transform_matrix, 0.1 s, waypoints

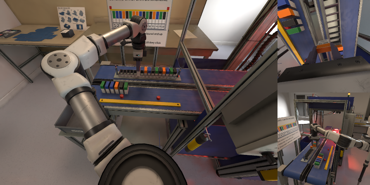R 790 53 1016, 0 0 -100, 100 2 0, 43. Base. Camera 248 6 1394, 66 5 -75, 8 -100 0
matrix: -0.018 1.000 -0.001 0.790 1.000 0.018 0.003 0.053 0.003 -0.001 -1.000 1.016; gripper: 0.043
base: 0.000 0.000 0.000

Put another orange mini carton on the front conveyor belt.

matrix: -0.013 1.000 -0.008 0.743 1.000 0.013 -0.001 0.071 -0.001 -0.008 -1.000 1.007; gripper: 0.037
